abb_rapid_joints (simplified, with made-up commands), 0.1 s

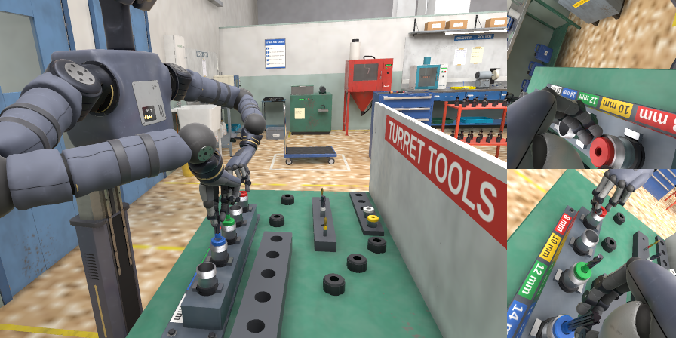R joints 43 65 -54 125 94 -65 -42, 369 -178 175, 0 0 -100, 0 100 0, 11, tips 15 30 124, 24 56 126, 6 57 125, -10 43 56, -22 42 51. L joints 59 61 -86 128 91 -50 -68, 331 118 128, 22 -13 -97, 50 87 0, 31, tips 16 -22 124, 24 -68 125, 6 -67 125, -10 -42 56, -22 -42 51. Torso joints 812. Base. Camera 646 -811 494, -27 92 -29, 96 27 -4
T_ROB_R: MoveAbsJ [43.2,65.2,-54.4,124.7,94.4,-64.6,-41.7], v10, fine, tool0;
T_ROB_R: g_MoveTo 11.2;
T_ROB_R: Set_thumb [14.7,30.4,124.2];
T_ROB_R: Set_index [24.3,56.3,125.6];
T_ROB_R: Set_middle [6.5,56.9,125.3];
T_ROB_R: Set_ring [-9.9,43.2,55.7];
T_ROB_R: Set_little [-21.8,42.0,51.3];
T_ROB_L: MoveAbsJ [59.4,61.2,-85.6,128.2,91.2,-49.8,-68.3], v10, fine, tool0;
T_ROB_L: g_MoveTo 30.9;
T_ROB_L: Set_thumb [15.5,-21.7,124.4];
T_ROB_L: Set_index [24.0,-67.9,125.3];
T_ROB_L: Set_middle [6.3,-67.3,125.3];
T_ROB_L: Set_ring [-9.8,-41.8,56.3];
T_ROB_L: Set_little [-21.7,-41.6,50.6];
Set_torso [812.4];
Set_base [0.0,0.0,0.0];

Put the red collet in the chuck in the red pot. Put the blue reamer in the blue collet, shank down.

T_ROB_R: MoveAbsJ [43.9,62.8,-54.8,121.5,93.9,-65.4,-42.6], v150, fine, tool0;
T_ROB_R: g_MoveTo 36.8;
T_ROB_R: Set_thumb [14.7,15.8,124.2];
T_ROB_R: Set_index [24.3,75.4,125.6];
T_ROB_R: Set_middle [6.5,72.5,125.3];
T_ROB_R: Set_ring [-9.9,41.3,59.7];
T_ROB_R: Set_little [-21.3,40.5,54.3];
T_ROB_L: MoveAbsJ [60.8,61.5,-84.3,128.5,92.7,-50.9,-67.1], v80, fine, tool0;
T_ROB_L: g_MoveTo 51.1;
T_ROB_L: Set_thumb [15.5,-12.6,124.4];
T_ROB_L: Set_index [24.0,-80.3,125.3];
T_ROB_L: Set_middle [6.4,-79.7,125.3];
T_ROB_L: Set_ring [-9.8,-41.3,59.8];
T_ROB_L: Set_little [-21.7,-40.6,53.6];
